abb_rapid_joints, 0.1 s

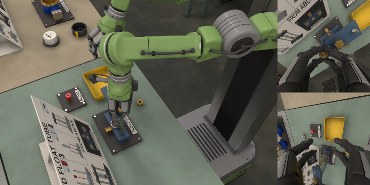R joints 0 -30 77 63 147 106 -34, 545 -199 201, 39 1 -92, -92 0 -39, 54, tips 18 -35 147, 18 35 147, -18 35 147, -18 -35 147. L joints -16 19 62 16 138 122 -156, 595 51 200, -1 0 -100, -64 -77 0, 0, tips 19 6 146, 18 -7 147, -18 -6 147, -18 6 147. Torso joints 847. Base. Camera 819 531 962, -31 -53 -79, -88 48 2
T_ROB_R: MoveAbsJ [0.5,-29.8,77.4,62.6,147.2,105.6,-34.1], vmax, fine, tool0;
T_ROB_R: g_MoveTo 53.7;
T_ROB_R: Set_thumb [18.3,-35.0,146.5];
T_ROB_R: Set_index [18.4,34.7,146.5];
T_ROB_R: Set_middle [-18.4,34.7,146.8];
T_ROB_R: Set_ring [-18.4,-34.7,146.5];
T_ROB_L: MoveAbsJ [-16.0,19.2,62.5,16.4,138.0,121.6,-155.8], vmax, fine, tool0;
T_ROB_L: g_MoveTo 0.0;
T_ROB_L: Set_thumb [18.7,6.0,146.5];
T_ROB_L: Set_index [18.4,-6.6,147.4];
T_ROB_L: Set_middle [-18.4,-6.4,146.9];
T_ROB_L: Set_ring [-18.4,6.0,147.0];
Set_torso [847.5];
Set_base [0.0,0.0,0.0];

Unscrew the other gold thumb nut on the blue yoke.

T_ROB_R: g_MoveTo 54.3;
T_ROB_R: Set_thumb [18.3,-34.5,146.5];
T_ROB_R: Set_index [18.4,35.4,146.5];
T_ROB_R: Set_middle [-18.4,35.5,146.7];
T_ROB_R: Set_ring [-18.4,-34.3,146.4];
T_ROB_L: MoveAbsJ [-16.0,19.4,62.0,16.6,138.0,121.7,-154.4], vmax, fine, tool0;
T_ROB_L: Set_thumb [18.7,-3.4,141.8];
T_ROB_L: Set_index [18.4,10.3,138.8];
T_ROB_L: Set_middle [-18.4,9.4,139.5];
T_ROB_L: Set_ring [-18.4,-8.9,139.3];
